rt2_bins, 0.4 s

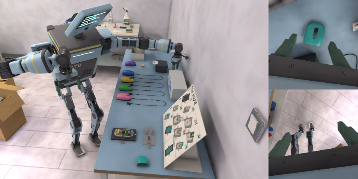R 464 -249 1051, 0 0 -100, 0 -100 0, 110. L 426 765 877, -1 0 -100, 26 -97 0, 76. Base. Camera 1439 -584 1699, -64 54 -54, 63 78 3

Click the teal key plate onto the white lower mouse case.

0 128 128 128 128 128 128 0 128 128 125 128 128 127 79 128 128 128
